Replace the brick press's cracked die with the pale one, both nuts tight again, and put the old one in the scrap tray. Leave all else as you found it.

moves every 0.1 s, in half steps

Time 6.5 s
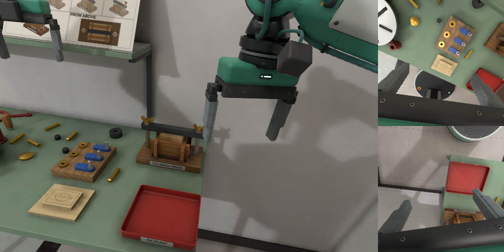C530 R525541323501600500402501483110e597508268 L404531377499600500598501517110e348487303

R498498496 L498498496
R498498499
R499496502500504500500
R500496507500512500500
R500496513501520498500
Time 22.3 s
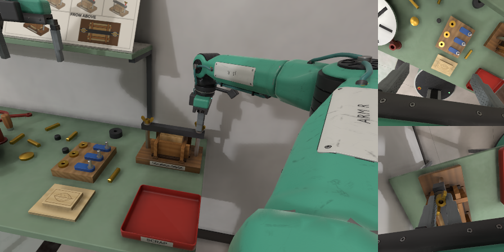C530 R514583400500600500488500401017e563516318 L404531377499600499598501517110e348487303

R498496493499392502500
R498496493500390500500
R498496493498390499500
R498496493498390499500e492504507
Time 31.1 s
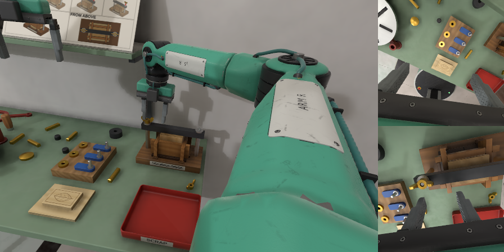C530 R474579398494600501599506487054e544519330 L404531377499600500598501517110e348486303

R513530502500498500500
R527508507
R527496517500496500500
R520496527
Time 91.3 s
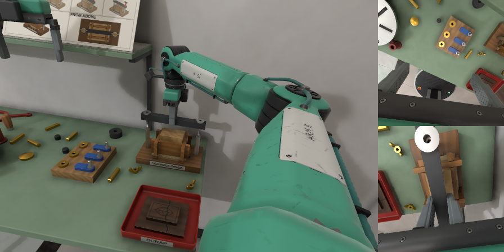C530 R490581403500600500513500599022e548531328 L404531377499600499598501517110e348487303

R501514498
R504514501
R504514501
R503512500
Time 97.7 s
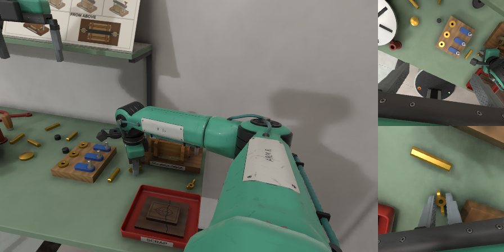C530 R461620378500600500461500592018e541549329 L404531377499600500598501517110e348487303

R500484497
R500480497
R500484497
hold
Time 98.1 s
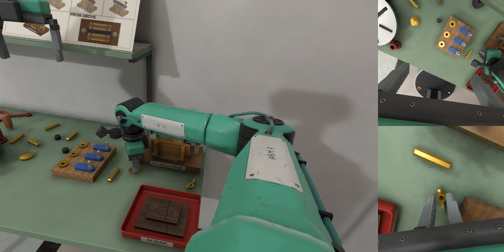C530 R461616378500600500461500592019e541548329 L404531377499600500598501517110e348487303

hold
hold
hold
hold
R500498497500500500540
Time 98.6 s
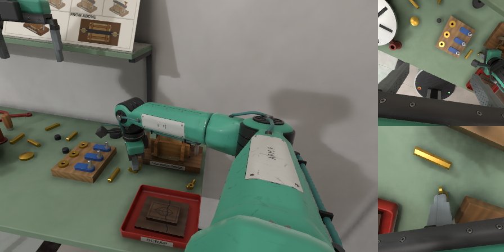C530 R461616378500600500461500592000e541548329 L404531377499600500598501517110e348487303

hold
hold
hold
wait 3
R500498500
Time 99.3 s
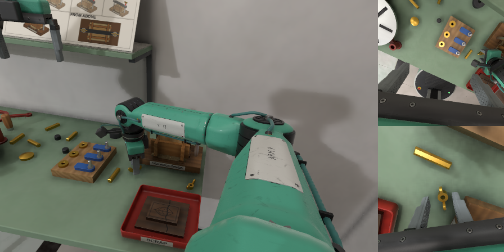C530 R461616378500600500461500592040e541548329 L404531377499600500598501517110e348487303

hold
hold
hold
R497506498
R496514499
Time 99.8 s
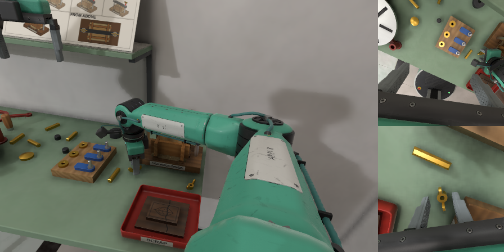C530 R461618378500600500461500592040e541548329 L404531377499600500598501517110e348487303

R497514500
R497508500
R498504499
hold
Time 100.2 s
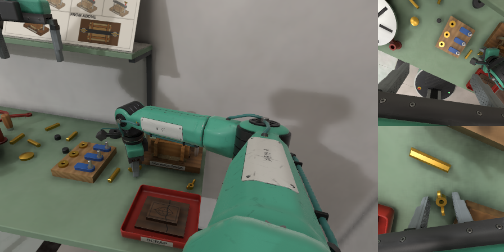C530 R461620379500600500461500592040e540549329 L404531377499600500598501517110e348487303

hold
R498496499501500498460
hold
hold
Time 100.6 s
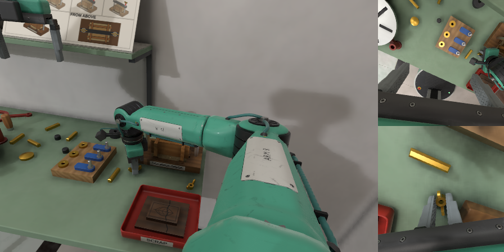C530 R461620379500600500460500592018e540549329 L404531377499600500598501517110e348487303

R501498498
hold
R500492497
R500486497
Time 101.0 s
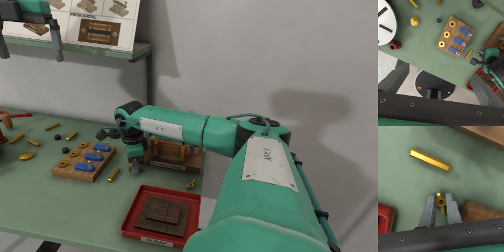C530 R461619379500600500461500592018e540549329 L404531377499600500598501517110e348487303

R498480499
R500480497
hold
R500494497
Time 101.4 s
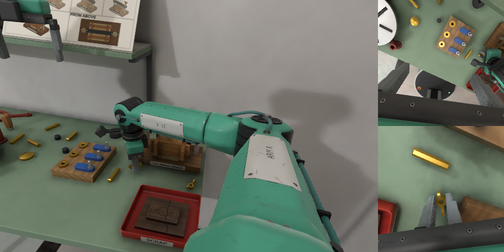C530 R461616379500600500461500592018e541548329 L404531377499600500598501517110e348487303

hold
hold
R498478499500504500500
R499458502499512502500
R504438511500530503500
